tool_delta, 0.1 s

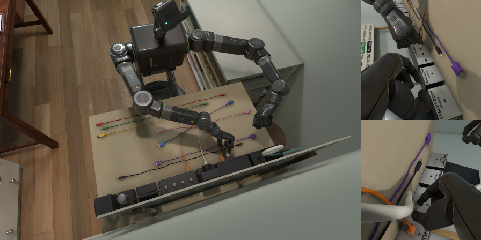R 298 960 282, 21 62 -75, 96 1 27, 3, tips 16 34 124, 15 60 126, 7 45 62, -10 43 56, -22 41 51. L 485 899 386, 23 63 -74, 96 0 30, 7, tips 18 -31 106, 18 -63 107, 7 -43 74, -10 -40 66, -22 -39 60. Base. Camera 997, 5 90 43, 100 -6 0

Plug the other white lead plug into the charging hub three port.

R500498500500500500497t502514496i502486495m500500501r500500500l501500501 L499499499500500500501t500500500i500500500m500500500r500500500l500500500 B500500500
